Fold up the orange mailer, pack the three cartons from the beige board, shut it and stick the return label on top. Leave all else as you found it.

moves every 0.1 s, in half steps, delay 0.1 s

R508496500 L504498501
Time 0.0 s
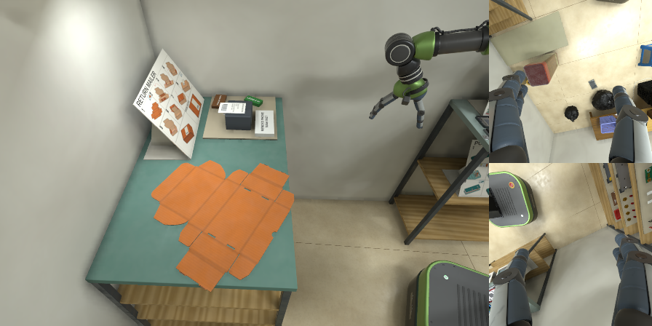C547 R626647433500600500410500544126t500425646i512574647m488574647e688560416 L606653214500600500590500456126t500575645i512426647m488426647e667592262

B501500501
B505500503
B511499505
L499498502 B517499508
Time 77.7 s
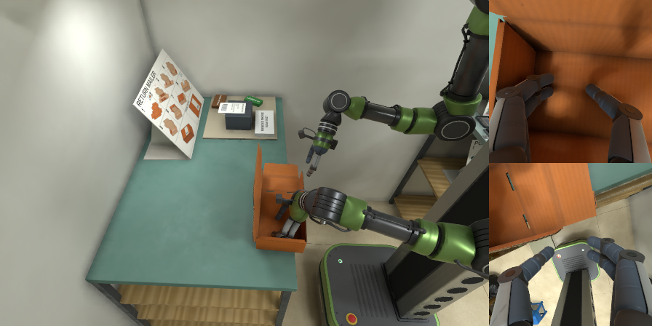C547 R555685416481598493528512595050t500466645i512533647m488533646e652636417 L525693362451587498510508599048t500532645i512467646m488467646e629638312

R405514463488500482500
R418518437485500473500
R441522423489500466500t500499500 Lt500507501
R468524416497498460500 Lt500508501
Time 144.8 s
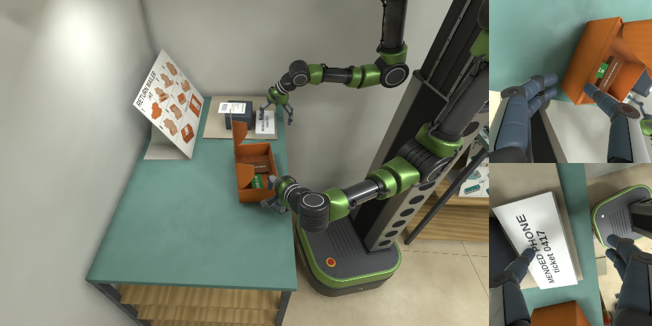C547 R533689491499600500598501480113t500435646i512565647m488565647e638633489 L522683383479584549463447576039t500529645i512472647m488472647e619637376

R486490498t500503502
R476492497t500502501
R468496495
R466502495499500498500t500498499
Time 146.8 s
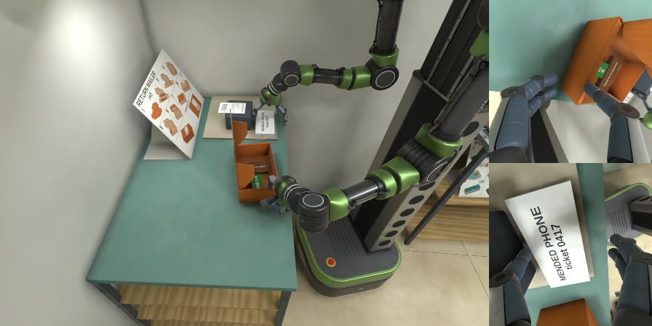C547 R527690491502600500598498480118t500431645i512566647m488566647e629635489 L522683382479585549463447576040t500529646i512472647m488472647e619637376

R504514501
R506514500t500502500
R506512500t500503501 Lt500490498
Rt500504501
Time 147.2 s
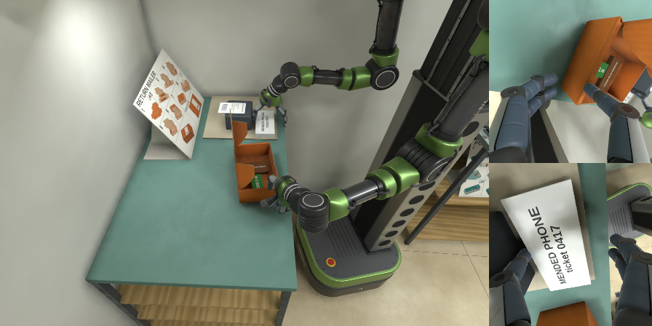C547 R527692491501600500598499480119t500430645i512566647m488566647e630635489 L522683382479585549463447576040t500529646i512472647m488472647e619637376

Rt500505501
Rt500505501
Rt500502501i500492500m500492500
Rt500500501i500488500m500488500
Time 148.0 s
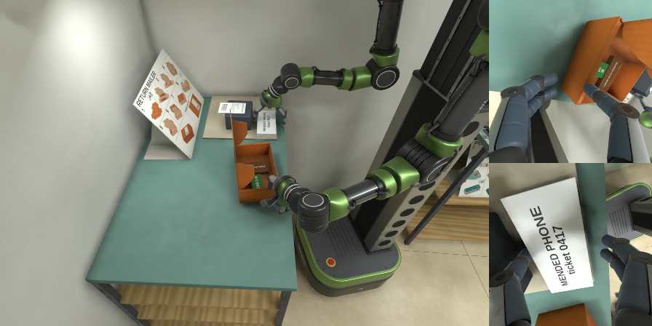C547 R527692491502600500598498480101t500432645i512551647m488550647e630635489 L522683382479585549463447576040t500529645i512472647m488472647e619637376

Rt500503501i500501500m500499500
Rt500509501i500499500m500498500
Rt500508500i500496500m500496500
Rt500499500i500496500m500495500 Lt500491499
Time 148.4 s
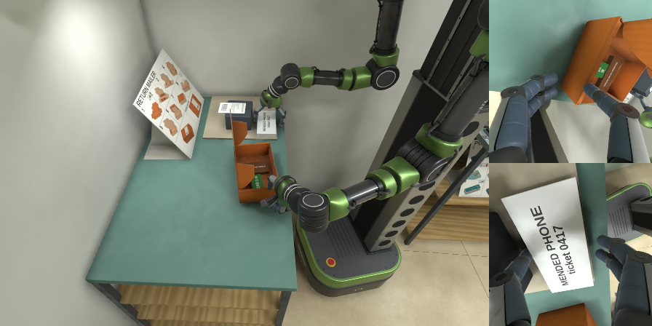C547 R527692491502600500598498480091t500437646i512546647m488545647e630635489 L522683382479585549463447576040t500529645i512472647m488472647e619637376

Ri500495500
Rt500503501i500499500
Rt500511501i500496500m500496500
Rt500502500i500498500m500499500
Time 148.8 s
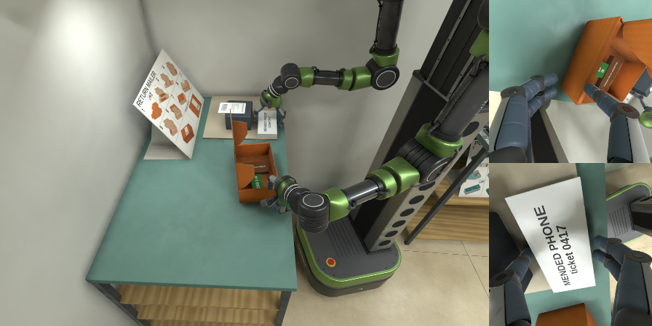C547 R527692491502600500598498480089t500437646i512543647m488541647e630635489 L522683382479585549463447576040t500529646i512472647m488472647e619637376

Ri500499500m500499500 Lt500491498
Rt500501501i500497500m500496500
Rt500509501i500493499m500493499
Rt500512501i500491499m500491499
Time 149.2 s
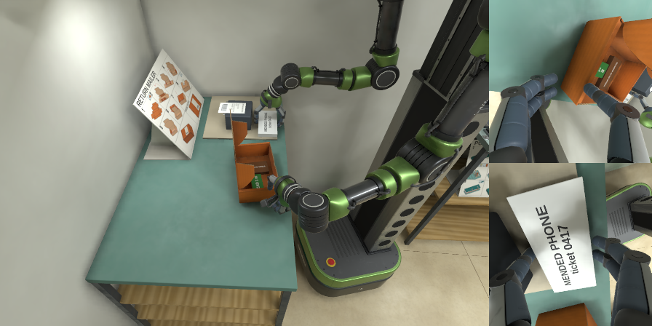C547 R527692491502600500598498480084t500439647i512540647m488540647e630635489 L522683382479585549463447576040t500529645i512472647m488472647e619637376

Rm500491499
Rt500510500i500493499m500489498
Rm500488498
hold
Rt500511501m500489499 Lt500492499
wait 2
R506476500
R515456500
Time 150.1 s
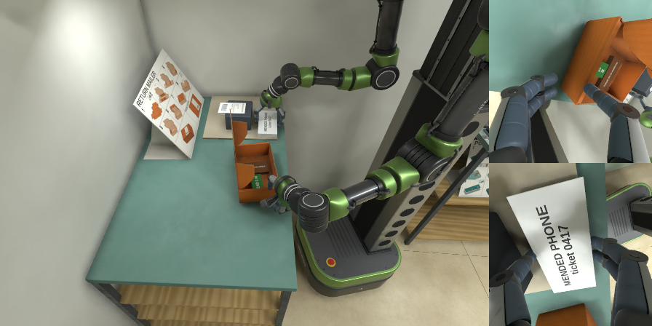C547 R527692491502600500598498480078t500442646i512536646m488538646e630635489 L522683382479585549463447576040t500529645i512472647m488472647e619637376

R542442497500498500500
R569440490501494498500
R596444463501492498500
R602446427501490498500
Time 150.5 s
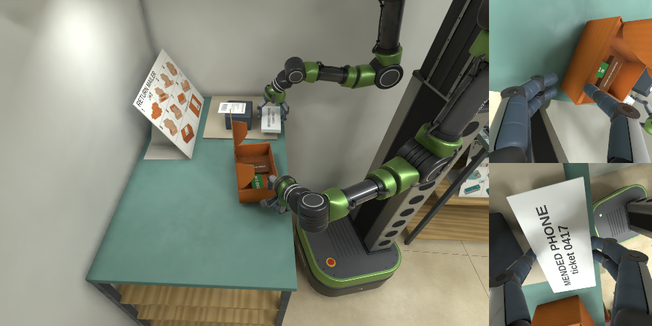C547 R534684490502600500598498481078t500442646i512536646m488538647e638633490 L522683383479585549463447576040t500529645i512472647m488472647e619637376

R585452389501490496500
R555458364501490496500 Lt500492500
R519464345499490498500
R490470337498492499500
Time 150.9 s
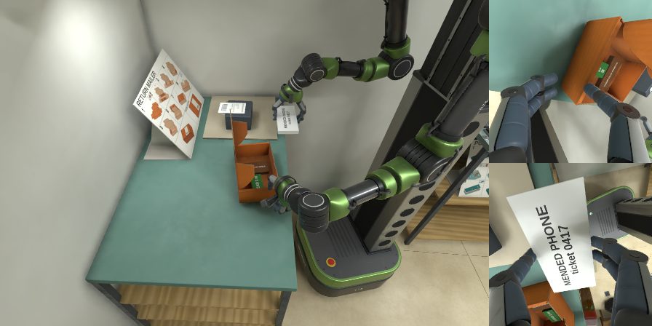C547 R547677473503600501599497487078t500442646i512536646m488538647e640631503 L522683382479585549463447576040t500530646i512472647m488472647e619637376

R466476334498494499500 L503512503t500491499
R449482336500494500500
R433486340500494500500
R418490348500494500500 Lt500492498
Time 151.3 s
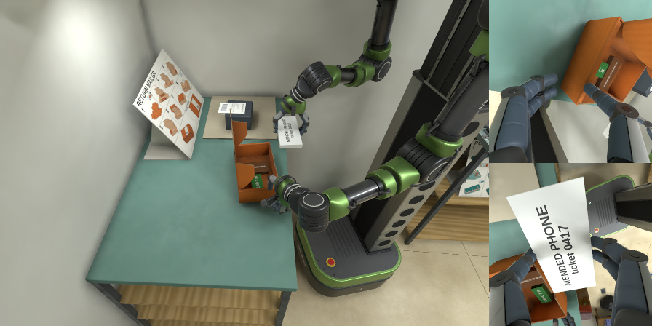C547 R541673447503600501600497491078t500442646i512536646m488538647e618637497 L522683383479585549463447576040t500529646i512472647m488472647e619637376

R402494360498494501500
R387500377498494501500
R371508397497494503500
R367512419497494503500
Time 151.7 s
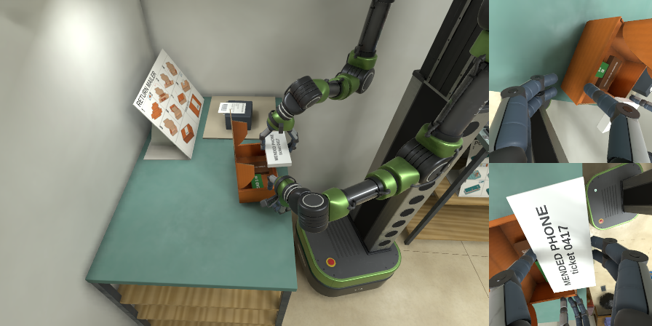C547 R525673425503600501600497494078t500442646i512536646m488538647e599637480 L522683382479585549463447576040t500529645i512472647m488472647e619637376

R398510450
R441506475
hold
Lt500491499
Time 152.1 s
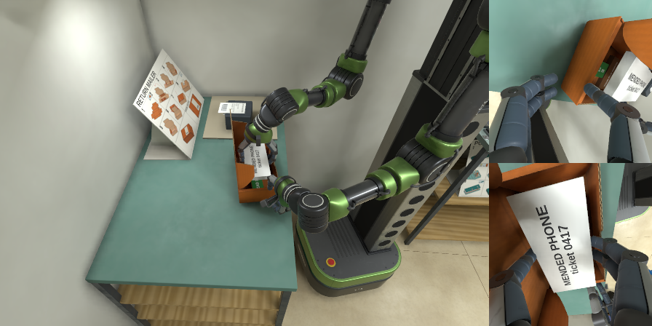C547 R510675417503600500600497496078t500442646i512536646m488538647e590634472 L522683382479584549463447576040t500529645i512472647m488472647e619637376

hold
R499498502499500502500
R499516502
R499548502
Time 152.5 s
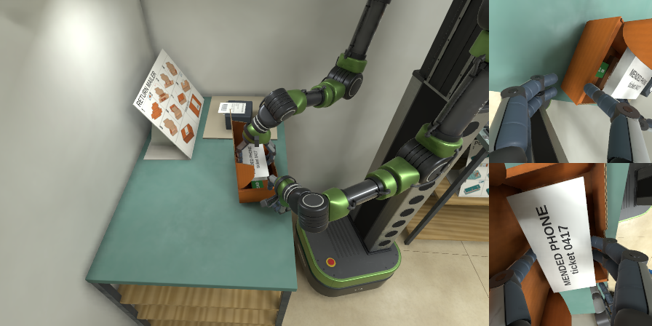C547 R509675417502600500600498496078t500442646i512536646m488538647e590634472 L522683382479585549463447576040t500529645i512472647m488472647e619637376

R502572501
R502578501
R502562501t500505501i500497500m500494500
R502538501t500499500i500499500m500499500
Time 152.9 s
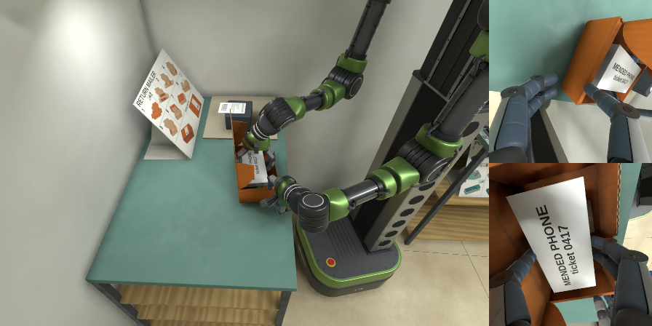C547 R509686417502600500600498496078t500442646i512536646m488538647e591634473 L522683382479585549463447576040t500529646i512472647m488472647e619637376

Rt500498500i500502500m500501500
Rt500497500i500503500m500503500
Rt500497500i500504500m500504500
Rt500497500i500504500m500504500
